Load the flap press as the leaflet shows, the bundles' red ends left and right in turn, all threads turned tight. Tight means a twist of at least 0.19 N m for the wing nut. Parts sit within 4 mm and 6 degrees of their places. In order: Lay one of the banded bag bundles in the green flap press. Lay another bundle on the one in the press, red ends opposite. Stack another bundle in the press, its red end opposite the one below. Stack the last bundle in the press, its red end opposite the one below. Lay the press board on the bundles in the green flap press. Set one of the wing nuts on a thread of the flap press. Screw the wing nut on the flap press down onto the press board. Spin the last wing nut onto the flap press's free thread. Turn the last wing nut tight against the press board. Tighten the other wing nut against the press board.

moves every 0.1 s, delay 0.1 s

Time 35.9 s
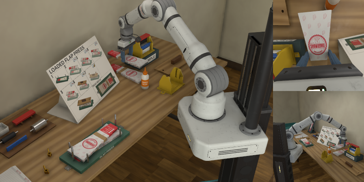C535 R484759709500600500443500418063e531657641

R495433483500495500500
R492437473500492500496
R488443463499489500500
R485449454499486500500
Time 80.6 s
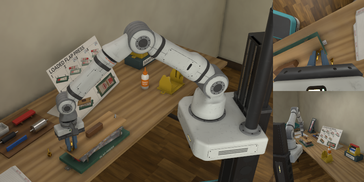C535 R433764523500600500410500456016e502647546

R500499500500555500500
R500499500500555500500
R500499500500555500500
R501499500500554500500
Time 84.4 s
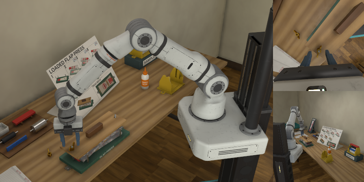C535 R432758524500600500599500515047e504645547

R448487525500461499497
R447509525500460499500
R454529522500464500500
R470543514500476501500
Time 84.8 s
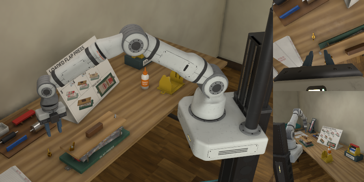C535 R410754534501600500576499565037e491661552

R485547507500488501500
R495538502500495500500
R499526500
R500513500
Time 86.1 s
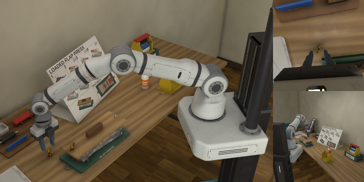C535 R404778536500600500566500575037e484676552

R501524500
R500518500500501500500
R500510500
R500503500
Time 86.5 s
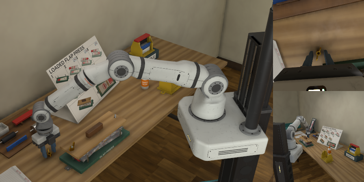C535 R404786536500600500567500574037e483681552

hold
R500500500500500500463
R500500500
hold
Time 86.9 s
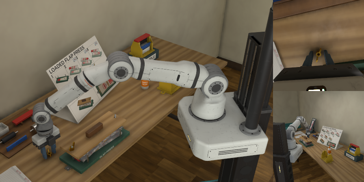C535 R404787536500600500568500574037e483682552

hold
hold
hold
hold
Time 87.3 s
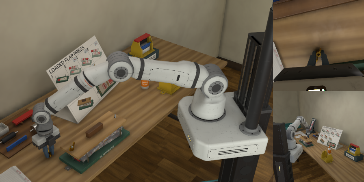C535 R404787536500600500568500574016e483682552

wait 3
R500491500
R500480500
R500465500
R501454500
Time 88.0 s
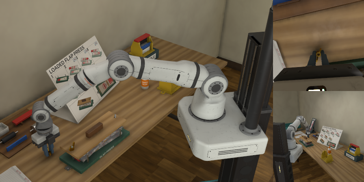C535 R404783536500600500568500574016e484679552

R503443502
R507438504500499500500
R519443512500498500500
R534455520500496499500
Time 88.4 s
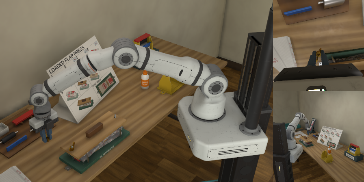C535 R405761537500600500567500574016e489665553

R547472528500495499500
R555486532500495499500
R558497534500495499500
R558500534500495500500
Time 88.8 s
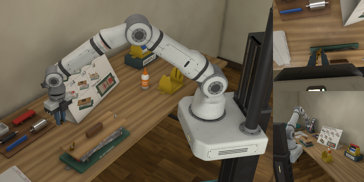C535 R425748549500600500562500579016e506639561

R558503534500494500500
R558503534500494499500
R557503533501494499500
R556503532501495499500
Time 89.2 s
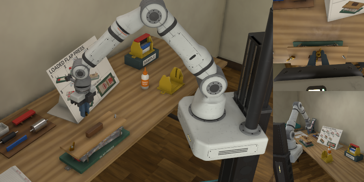C535 R449749564500600499555501584016e519627568

R552504530500495499500
R544505526500496499500
R531507519500497500500
R519507511
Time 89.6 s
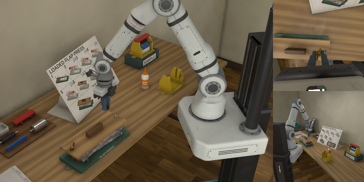C535 R469751576500600500549500587016e529621573

R509505505
R503503502
R501501501
hold
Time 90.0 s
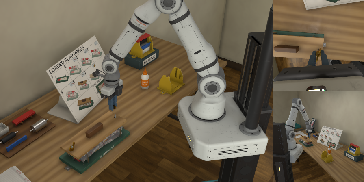C535 R472753579500600500549500587016e529621574

hold
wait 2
R500500500500499500500
hold
hold
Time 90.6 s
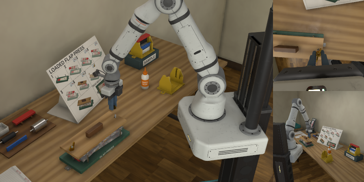C535 R473753579500600500548500588016e529621574

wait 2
R503506498
R506512496
R506516496
R504517498
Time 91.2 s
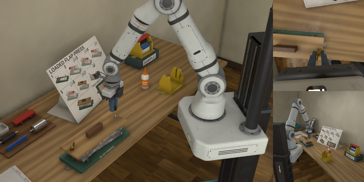C535 R474756578500600500548500588016e528622574

R503515499
R501513499
R500511500
R500511500500504500500
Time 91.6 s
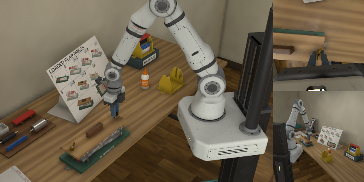C535 R475762577500600500548500588016e523624574

R500507500500523500500
R500503500500544500500
R500503500500556500500
R500503500500555500500
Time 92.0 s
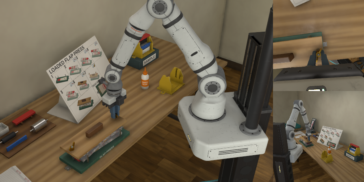C535 R475764577500600500579500561016e521626574

R500503499500536500500
hold
R500503499500503500500
hold
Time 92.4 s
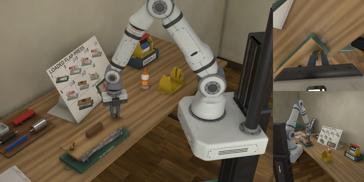C535 R475764577500600500597500524016e521626574

hold
R503500500500500500528
R505498503500498500500
R506495517500489500500
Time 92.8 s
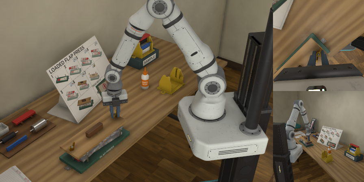C535 R476765578500600500597500523022e522625574

R506493530500479500500
R514496527500473500500
R523499511500472500500
R524500491500472500500
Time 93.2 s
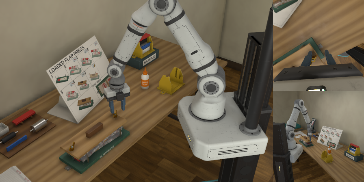C535 R478763587500600500588500547044e525624579

R517499478500472500500
R501500474501471499500
R484500478501471499500
R468501493500472500500
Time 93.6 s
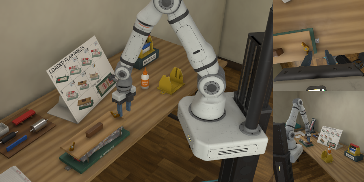C535 R484763579500600501558499581044e526622574

R461501507499473500500
R467500521499473500500
R479500529500472500500
R500500528500472500500
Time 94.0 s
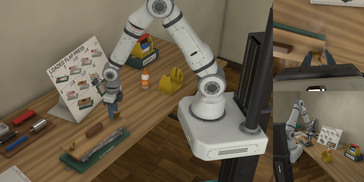C535 R471763581500600500527500596044e521626576

R517500520500472500500
R526499505500472500500
R526500491500472500500
R513500477500472500500
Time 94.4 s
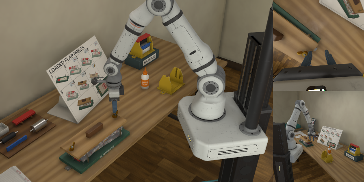C535 R477763589500600500482500598044e524624579

R496500470500472500500
R477500471500472500500
R465501479500472500500
R463501495500472500500
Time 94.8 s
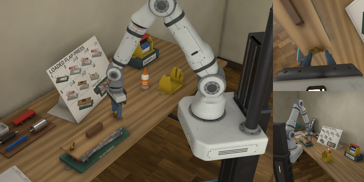C535 R475763579500600500449500586044e523625575

R471500510500472500500
R488499523500472500500
R505500527500472500500
R519500519500472500500
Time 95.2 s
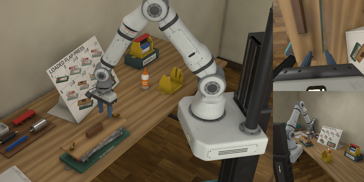C535 R464763581501600500419500558044e517629576

R526500505500472501500
R524500485500472500500
R516500469500472500500
R500500460500472500500
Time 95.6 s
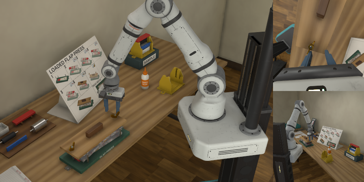C535 R473763582500600500401500517044e522625575

R488500462500472500500
R477500478500472500500
R473500496500472500500
R478500515499472500500
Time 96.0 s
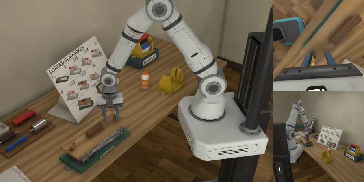C535 R469763570500600501402500481044e520627570

R489500526499473500500
R507500526500473500500
R521500516500472500500
R533500498500471500500
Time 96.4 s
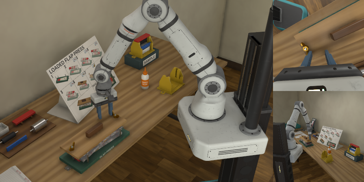C535 R465764578500600500420500440044e519628575

R535500483500472500500
R525500472501472500500
R512500472500474500500
R505500495500483500500
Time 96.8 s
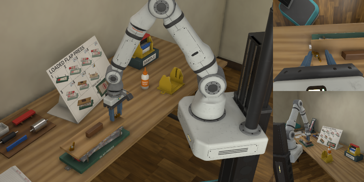C535 R477764571500600500450500413044e523624570

R504501520500494500460
R497501525500499500460
R489500515500500500460
R489500505500500499462
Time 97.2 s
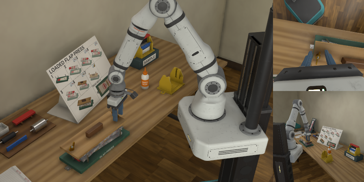C535 R478764576500600500459500409038e523624573

hold
hold
hold
hold
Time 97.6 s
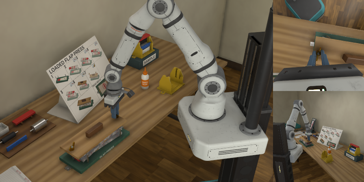C535 R475764577501600500459500409016e522625574

hold
R500499500500522501504
R500500500500544501500
R500500500500554500500
R500500500500555500500
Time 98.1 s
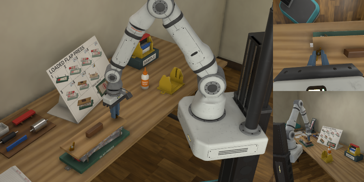C535 R475764577500600500434500425016e522625574

R500500500500555500500
R500500500500555500500
R500500500500554500500
R500500500500551500500
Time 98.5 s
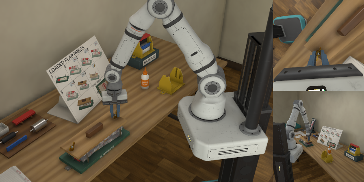C535 R475764577500600500400500503016e522625574

R500500500500533500500
R500500500500513500500
hold
hold
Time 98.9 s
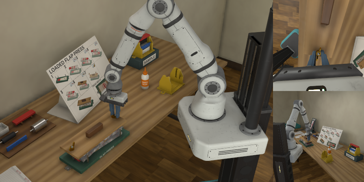C535 R475764577500600500409500541016e522625574

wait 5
R500500500500522500500
R500501500500544500500
R500501500501554500500
R500501500501554500500
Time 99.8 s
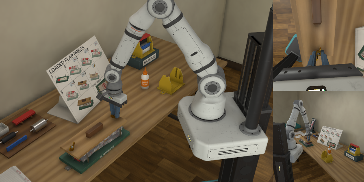C535 R475764577500600500432500573016e522625574

R500501500500555500500
R500501500500555501500
R500501500500555501500
R500501500500551500500
